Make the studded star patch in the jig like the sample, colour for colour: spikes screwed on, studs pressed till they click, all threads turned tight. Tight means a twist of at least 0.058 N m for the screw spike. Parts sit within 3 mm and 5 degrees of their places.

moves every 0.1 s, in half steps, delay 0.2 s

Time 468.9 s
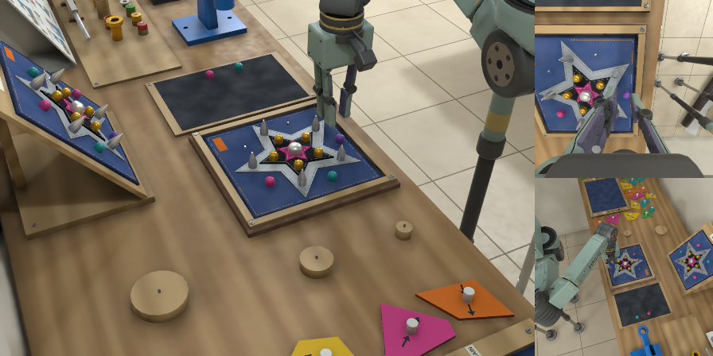C541 R523654470500600500591500542021e562603550

R437494586e525526520
R431498596e522524516
R429502601
R425506605
R425510603e511492501
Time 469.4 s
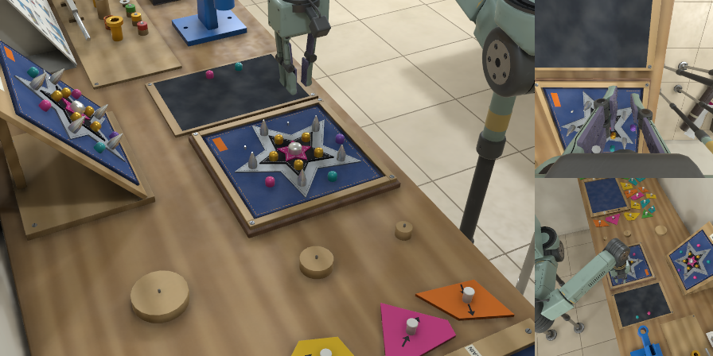C541 R507652492500600499591500542021e569609555

R429514597e505482496
R435514593e493500498
R441520581e487512500
R451526565e483518499
R464530547e487518500
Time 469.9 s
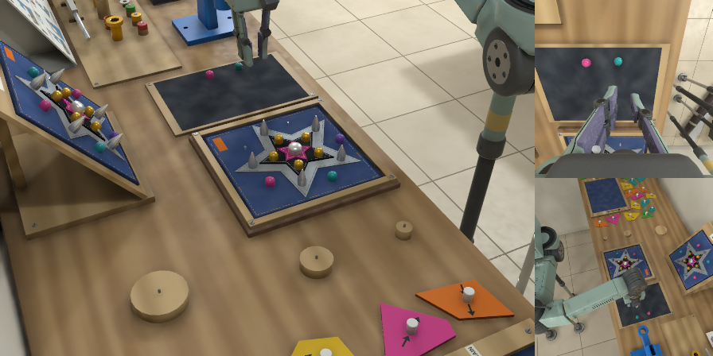C541 R489656518501600499591500541021e570611556

R476532530
R490520514
hold
hold
R497500499
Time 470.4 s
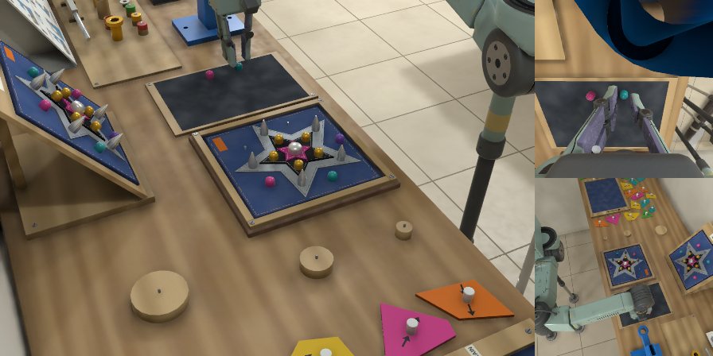C541 R482662528500600500591500542021e567615556

R497502499
R500512500
R502522499
R502522499
R500514500
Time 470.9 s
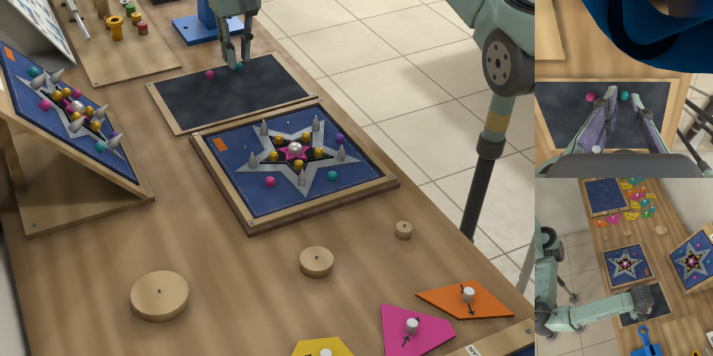C541 R482664528500600500591500542021e567615556

R500508500
hold
hold
R500498500500500500487
hold
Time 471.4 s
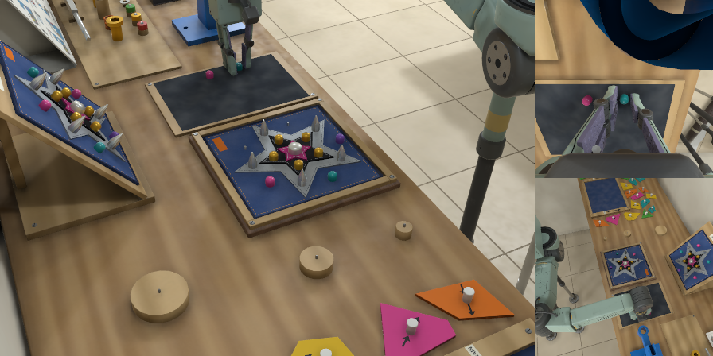C541 R482667528500600500591500542021e567617556

hold
hold
hold
R500500500500500500495
hold
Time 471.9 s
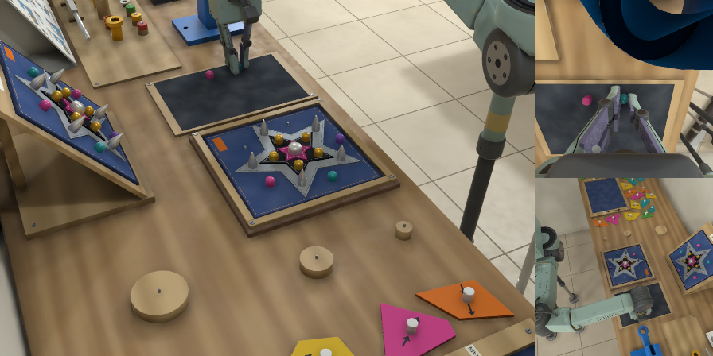C541 R482666528500600500591500542012e567617556

hold
R500482500
R499464498
R502456485
R503460470
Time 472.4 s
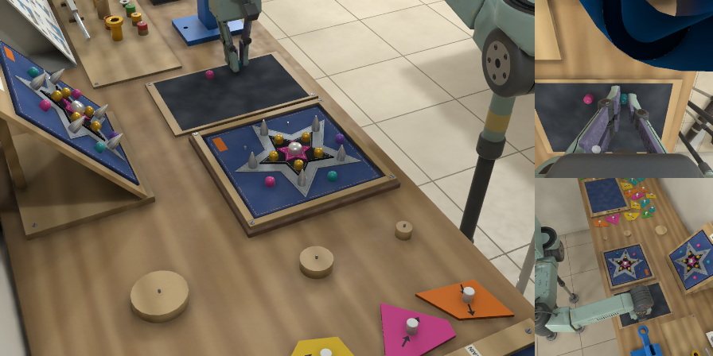C541 R482664528500600500591500542012e567616556

R504464444
R507470420
R509476401
R511480386
R510486378
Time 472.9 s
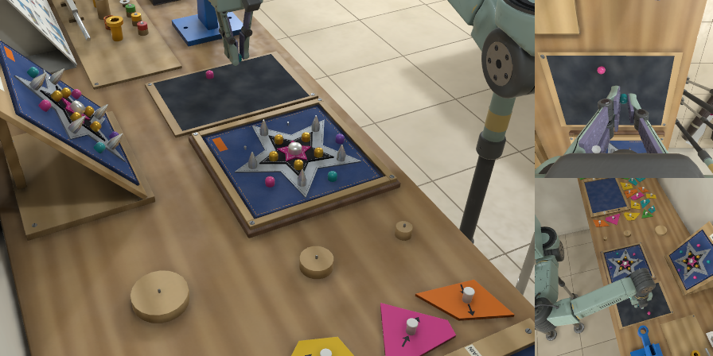C541 R483654513500600500591500542012e564610553

R509492374
R510498378
R510502384
R509506393
R508510410
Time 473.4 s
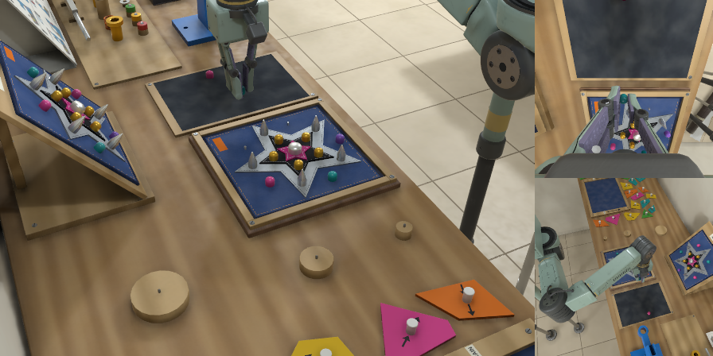C541 R486652481500600501591500542012e551604544

R507516433
R505516461
R500510481
R498504494
hold
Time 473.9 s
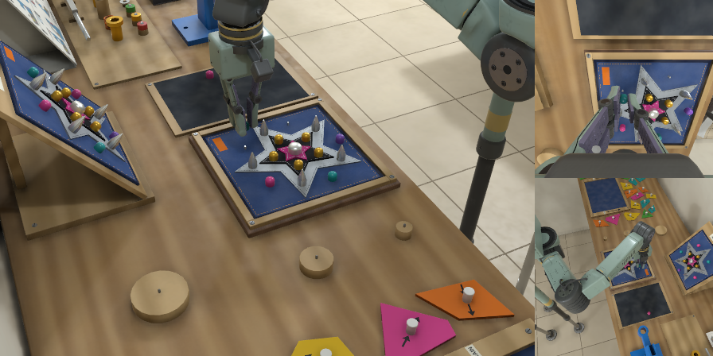C541 R488655462500600500591500542012e541603535

hold
R500500500
hold
R500508500
R500522500
R500532500
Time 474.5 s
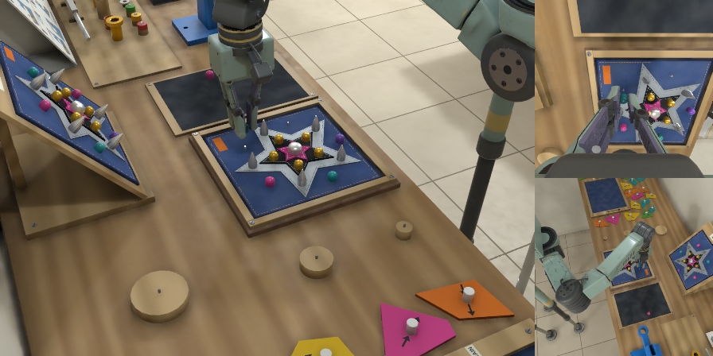C541 R487655462500600500591500542012e540603535

R502530499
R502522499
R500516500
R498514501
R500514500
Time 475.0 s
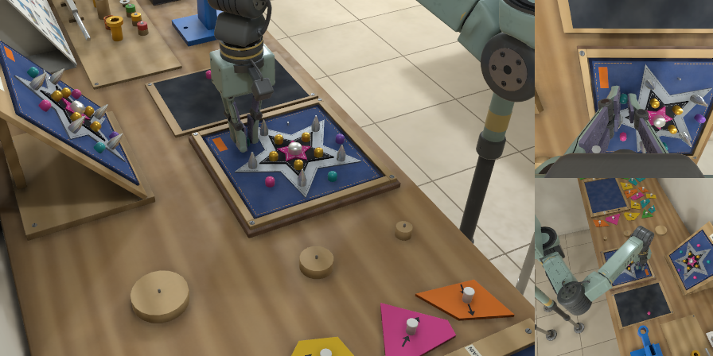C541 R487662462500600500591500542012e539606536

R500510500
hold
hold
R500504500500500500510
R500504500500500500506
hold
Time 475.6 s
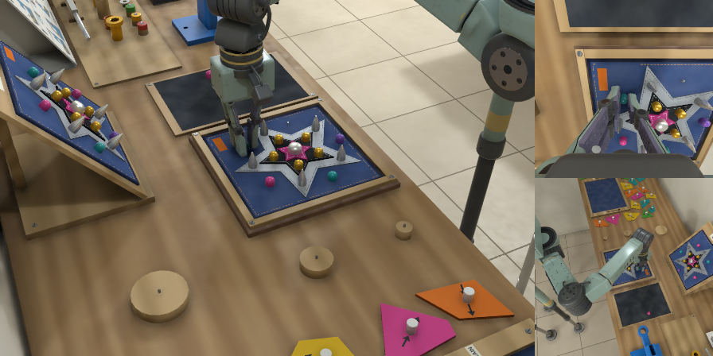C541 R487664462500600500591500542012e539607536

hold
R500490500
R500478500
R500476500500500500482
hold
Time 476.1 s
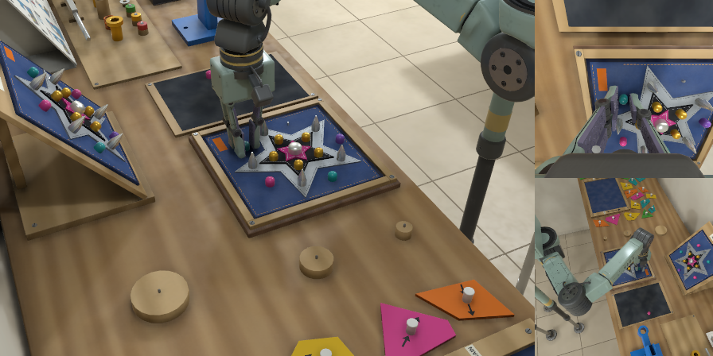C541 R487664462500600500591500542018e539607536

hold
R500500500
hold
hold
R497502499
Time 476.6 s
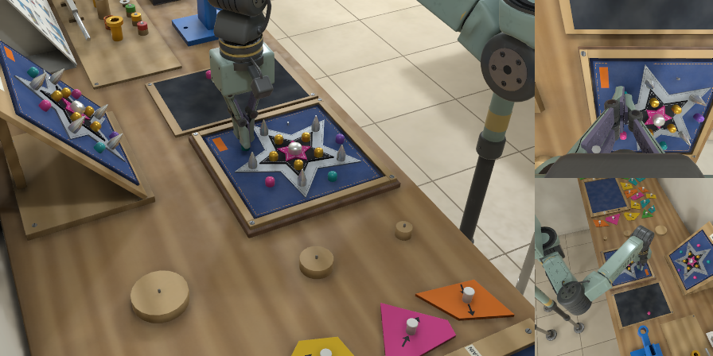C541 R487661462500600500591500542000e540606536

R495506497
R495512497
R497518499
R500520500
R500530500
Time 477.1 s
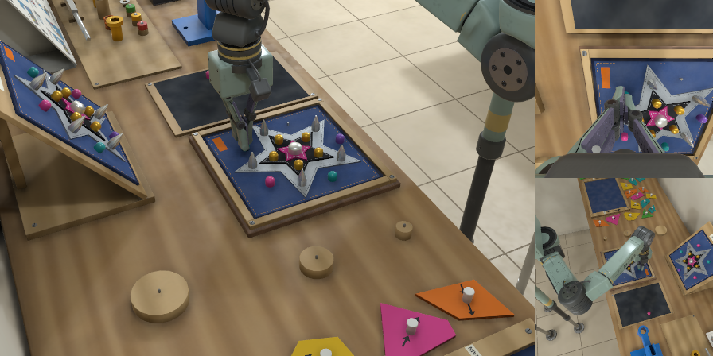C541 R487662462500600500591500542000e539606535

R500534500
R500532500
hold
hold
R500506500
R500482500499500498521e506484498
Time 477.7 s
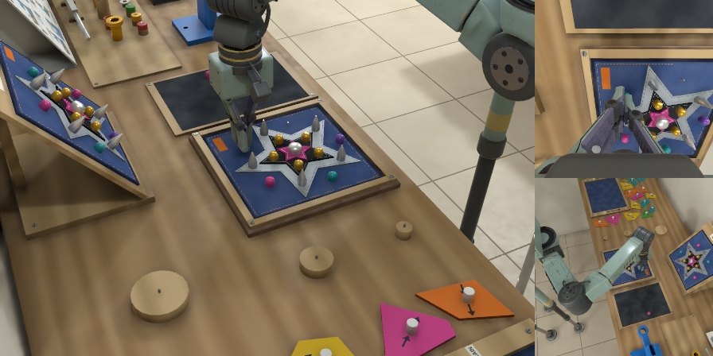C541 R487663462499600500591501542000e539607535

R500466500
R501458504
R495468516
R486476536
R479482567
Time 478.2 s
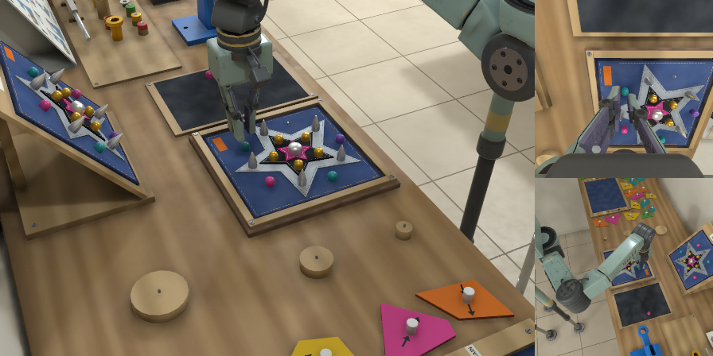C541 R487656462500600500591500542015e540603535

R474488592
R464494614
R459500626
R459508632
R461514631
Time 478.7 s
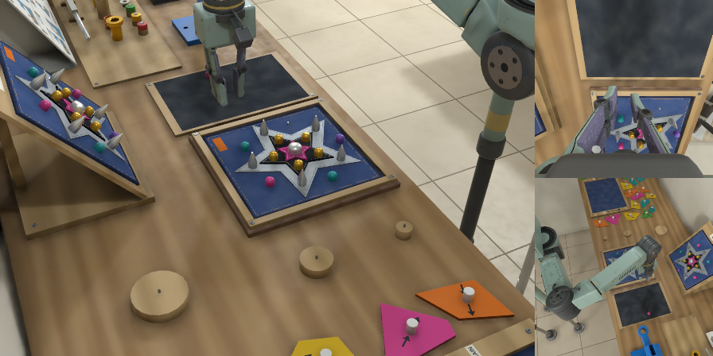C541 R480652481500600499591500542021e547605542

R463522618
R467528604
R475536577
R484540551
R492528521
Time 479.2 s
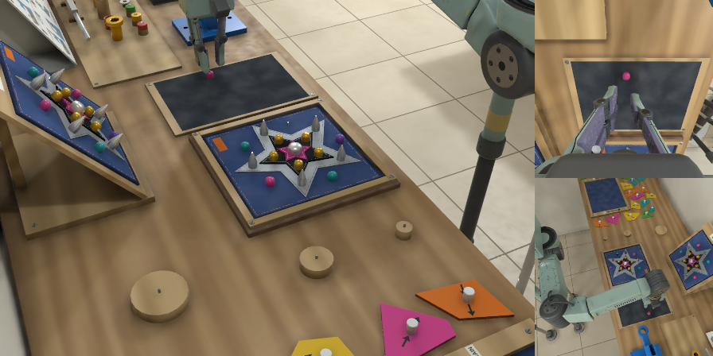C541 R471657514500600499591500542021e553611548

hold
hold
R500500500
R500502500
R500512500
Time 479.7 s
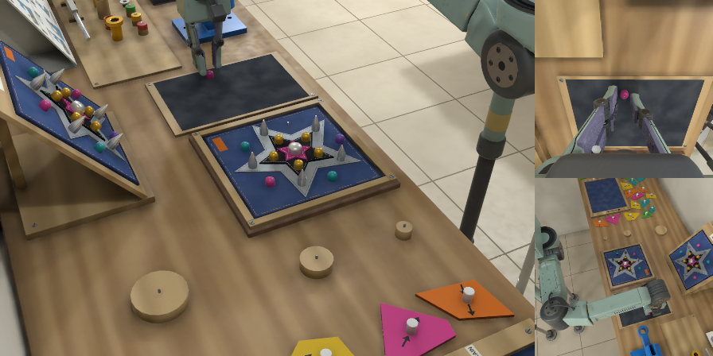C541 R468662521500600500591500542021e553614549

R502522499
R502522499
R500514500
R500506500
hold
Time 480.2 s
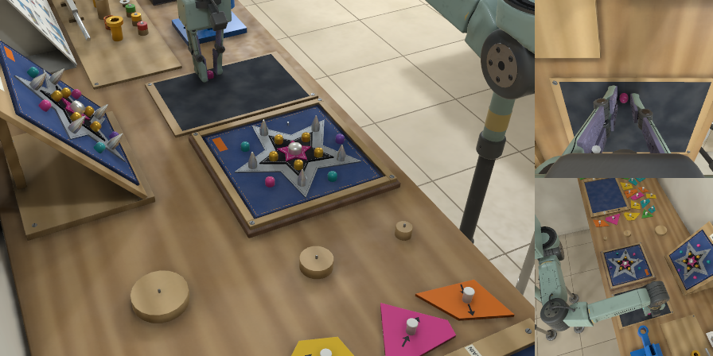C541 R469666521500600500591500542021e554616550

hold
R500500500500500500487
hold
hold
hold
hold
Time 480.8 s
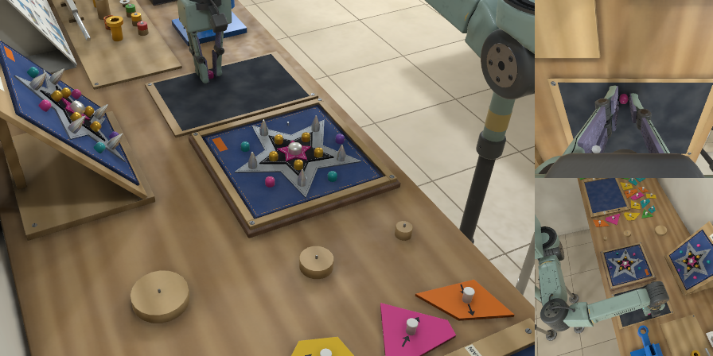C541 R469666521500600500591500542018e554616550

hold
R497500499500500500495
hold
R500500500
hold
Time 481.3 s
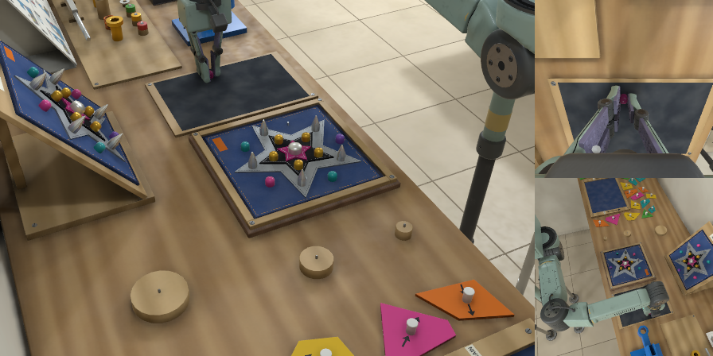C541 R469666521500600500591500542012e553616550

hold
hold
hold
R500482500
R501464497
R511454488
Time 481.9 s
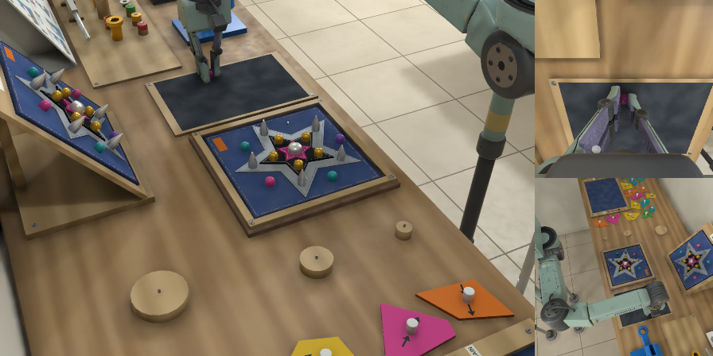C541 R469666521500600500591500542012e553616550

R523456474
R540460454
R557468434
R571476419
R577484411e524474503
